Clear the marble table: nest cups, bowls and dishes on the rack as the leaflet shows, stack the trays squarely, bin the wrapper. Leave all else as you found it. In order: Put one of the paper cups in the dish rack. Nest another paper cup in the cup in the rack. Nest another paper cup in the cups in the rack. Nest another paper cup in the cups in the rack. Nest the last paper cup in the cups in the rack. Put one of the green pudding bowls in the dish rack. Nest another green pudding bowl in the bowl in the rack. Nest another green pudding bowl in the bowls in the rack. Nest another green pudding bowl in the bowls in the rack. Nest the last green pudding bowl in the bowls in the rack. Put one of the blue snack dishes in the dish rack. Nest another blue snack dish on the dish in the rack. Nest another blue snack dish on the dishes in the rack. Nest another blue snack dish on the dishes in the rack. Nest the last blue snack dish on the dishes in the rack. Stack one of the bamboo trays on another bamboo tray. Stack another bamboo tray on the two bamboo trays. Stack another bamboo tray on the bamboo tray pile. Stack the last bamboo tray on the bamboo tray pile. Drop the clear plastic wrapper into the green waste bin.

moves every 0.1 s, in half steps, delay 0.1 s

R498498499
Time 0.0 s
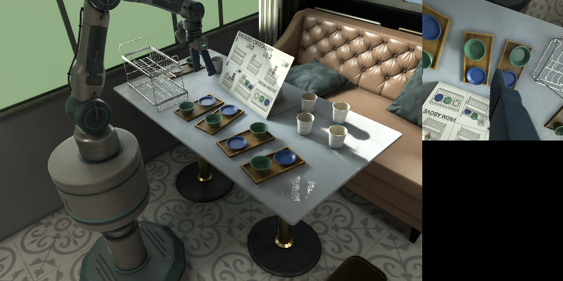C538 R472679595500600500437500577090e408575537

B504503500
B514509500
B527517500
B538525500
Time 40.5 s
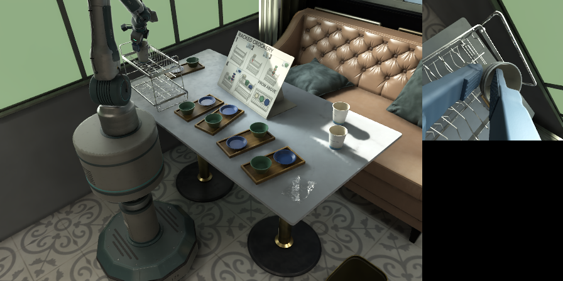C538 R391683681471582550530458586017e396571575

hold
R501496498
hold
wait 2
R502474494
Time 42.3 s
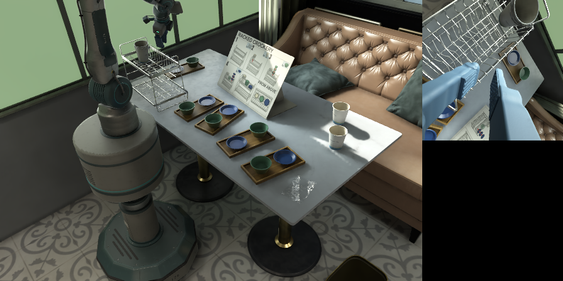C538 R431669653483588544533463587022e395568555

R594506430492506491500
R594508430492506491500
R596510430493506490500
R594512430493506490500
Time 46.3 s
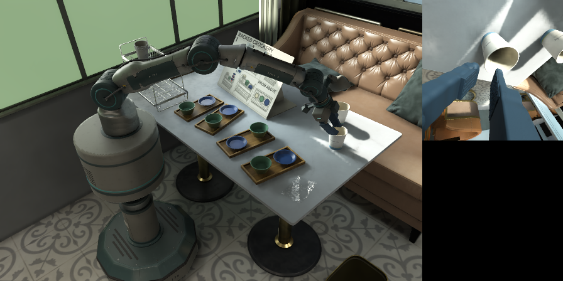C538 R607713530549586515547460579022e485632534

hold
R497496503
hold
hold
R498496501
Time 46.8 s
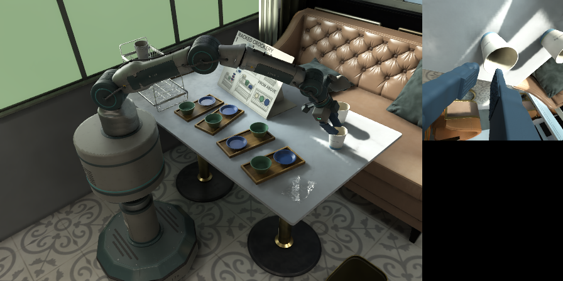C538 R607713531549586515547460579022e485632534

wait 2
R501512502
R505528504
R507542504
R508544502
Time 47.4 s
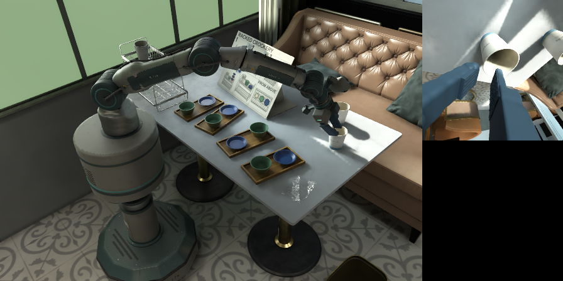C538 R608716531549586515547460579022e486635534

R505538504
R501530502500500500485
R498518499
R497510495
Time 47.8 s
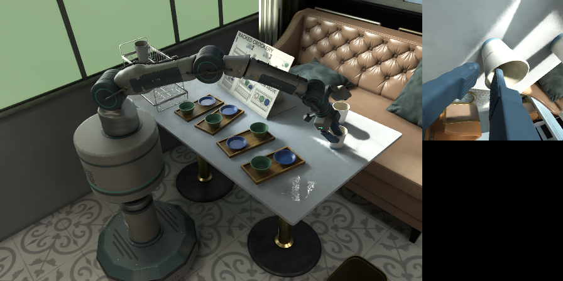C538 R610725532548586515547460579022e488642534

R497504497
hold
hold
hold
hold
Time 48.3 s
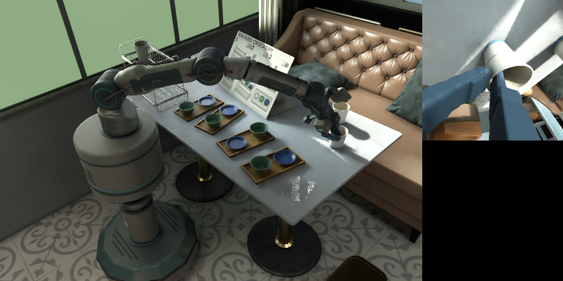C538 R610727531549586515547460579006e488643534

R498482501
R493460504
R472444523
R447444545502500501500
R428446560501498502500
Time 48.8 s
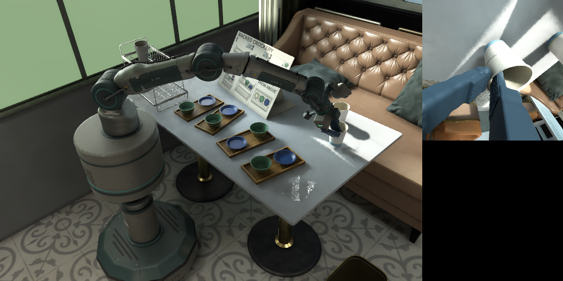C538 R608721533548586515547460579006e486636535

R420452568
R416458571501498502500
R414460573501498502500
R415460571501498504500
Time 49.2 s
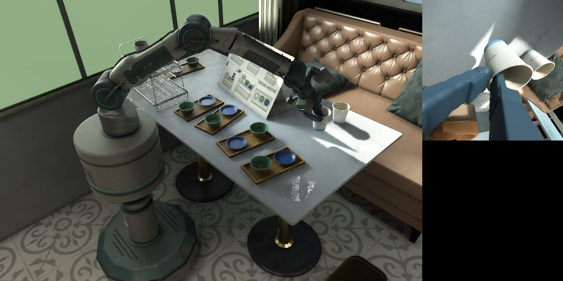C538 R595712545548586516546460579006e476614542

R415460571
R413464570501498502500
R413464570501496502500
R413464570
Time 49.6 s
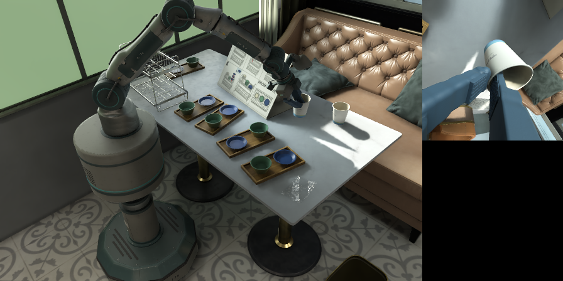C538 R574704561547587517546460579006e463598549

R413464570501498502500
R411464570501498502500
R411464568501498502500
R411464568501496502500
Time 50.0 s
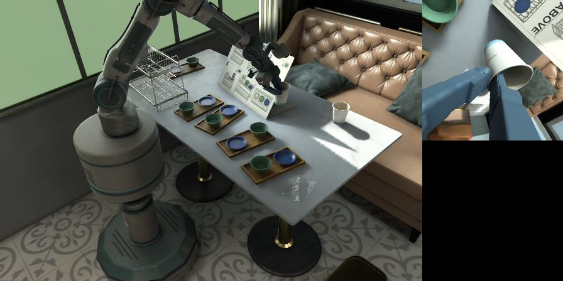C538 R556697576546587518545460580006e449586555

R411466568
R411466568501498502500
R411466570501498502500
R411466570
